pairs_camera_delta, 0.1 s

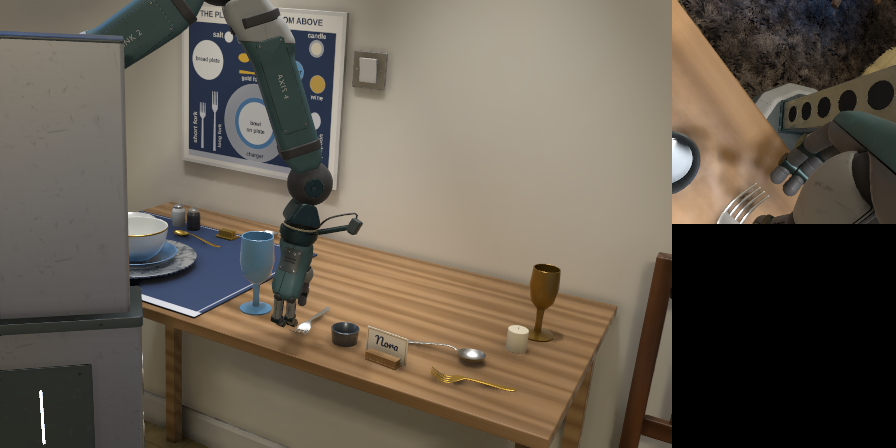R -70 152 1292, 3 67 74, -41 69 -60, 30, tips 15 24 124, 21 69 125, 4 69 126. Base. Camera 583, 6 -95 -29

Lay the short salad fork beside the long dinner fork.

position x=+1 y=+4 z=+1 grip=-1 thumb thumb_x=+0 thumb_y=+0 thumb_z=+0 index index_x=+0 index_y=+0 index_z=+0 middle middle_x=+0 middle_y=+1 middle_z=+0 | base forward=+0 left=+0 turn_left=+0.0
